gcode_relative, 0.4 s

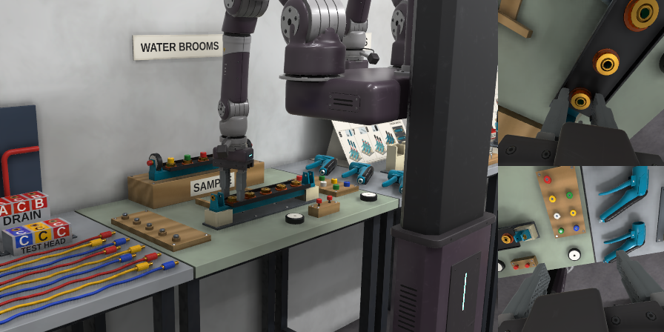R 377 -357 1076, 0 0 -100, 0 -100 0, 94. L 385 113 874, 2 0 -100, -94 -35 -1, 34. Base. Camera -739 1107 1298, 71 -66 -23, -68 -73 0

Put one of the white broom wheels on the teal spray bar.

T2 G91 G1 X-0.2 Y0.8 Z8.4 A-0.2 B0.2 C0.2 S33.5
